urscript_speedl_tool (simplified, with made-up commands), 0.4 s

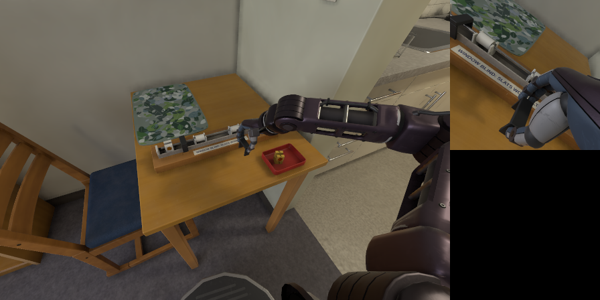R 63 390 388, -16 99 -5, -41 -2 91, 37, tips 13 14 104, 20 64 105, 5 64 105, -9 34 54, -18 33 48. Base. Head -15 47. Camera 1209, 0 73 68, 100 0 0

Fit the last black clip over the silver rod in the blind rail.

speedl(in_tool([-0.111, 0.167, -0.089, -0.18, 0.01, 0.03]), a=5)
rq_move(184)
set_thumb([0.000, 0.005, -0.003])
set_index([-0.001, -0.005, -0.002])
set_middle([0.000, -0.004, -0.002])
set_ring([0.000, 0.000, -0.006])
set_little([0.001, 0.001, -0.006])
set_base([0.000, 0.000, 0.000])
set_head([0.00, 0.00])
